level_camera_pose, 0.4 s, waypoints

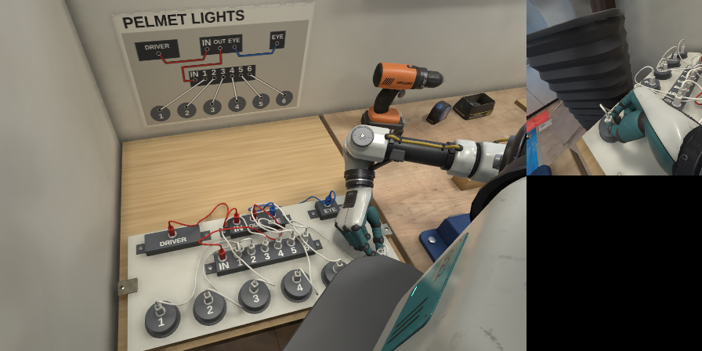R 264 612 341, 50 64 -58, -74 -4 -67, 0, tips 14 36 124, 16 56 125, 7 45 65, -10 43 58, -22 41 52. Base. Camera 677, 3 74 67, 100 -4 0
R566653335550564442426496433000t500500500i500500500m500500500r500500500l500500500 B500500500

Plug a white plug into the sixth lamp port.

R566654335t503528488i505473486m500500499r499501499l500501500
